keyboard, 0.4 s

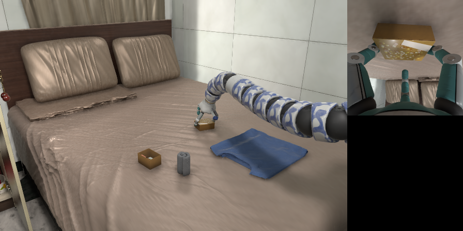R 149 622 1477, -21 87 45, -97 -25 4, 91, tips 0 -62 147, 45 30 146, -38 22 146. Camera 668, -1 38 93, 100 2 0

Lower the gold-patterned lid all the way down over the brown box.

> a3 r20 s4 q2 x23 thumb 0 4 -1 index -2 -6 -1 middle 3 -2 0
